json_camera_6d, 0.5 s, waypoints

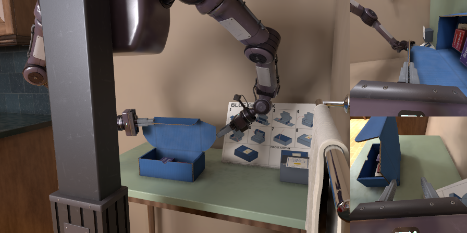R 200 69 1233, -73 53 44, 36 -25 90, 59. L -100 24 1226, 97 -3 -22, 12 92 37, 2. Base. Camera 1226, -3 -98 -17
{"right": {"position": [0.200, 0.069, 1.233], "rotation": [-0.585, -0.811, 0.015, 0.364, -0.246, 0.898], "gripper": 0.059}, "left": {"position": [-0.100, 0.024, 1.226], "rotation": [-0.194, 0.389, -0.901, 0.115, 0.921, 0.373], "gripper": 0.002}, "base": [0.000, 0.000, 0.000]}

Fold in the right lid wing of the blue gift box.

{"right": {"position": [0.162, 0.077, 1.210], "rotation": [-0.584, -0.812, 0.012, 0.362, -0.247, 0.899], "gripper": 0.059}, "left": {"position": [-0.100, 0.023, 1.226], "rotation": [-0.193, 0.394, -0.899, 0.123, 0.918, 0.376], "gripper": 0.000}, "base": [0.000, 0.000, 0.000]}
